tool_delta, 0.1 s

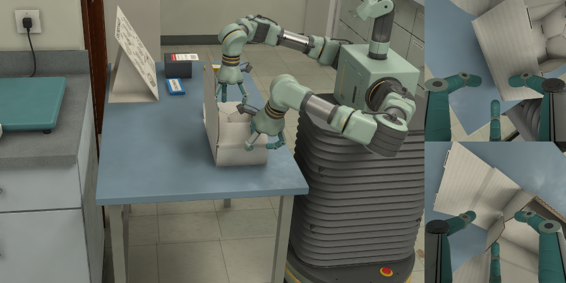R 74 781 1671, -3 100 -3, 20 -2 -98, 77, tips 0 -47 146, 40 24 146, -40 23 147. L 157 776 1391, -23 90 38, -28 -43 86, 51, tips 0 33 134, 29 -17 135, -29 -17 135. Base. Camera 867, 1 49 87, 100 -3 0

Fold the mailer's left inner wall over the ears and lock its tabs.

R499500516503499501508t500501500i503509502m496501501 L520519533492504522501t500501501i500499500m500500500
